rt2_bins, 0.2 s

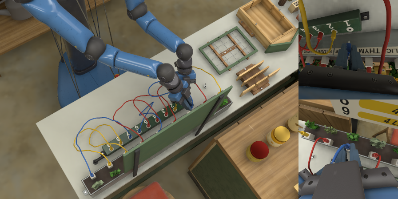R 688 167 200, 58 26 -77, 44 -90 3, 12. L 614 216 104, 57 -26 -77, 44 90 2, 12. Base. Camera 997 -348 1620, -28 25 -93, 56 83 6

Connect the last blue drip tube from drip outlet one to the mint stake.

0 132 129 110 132 129 126 255 132 127 112 124 128 131 255 128 128 128
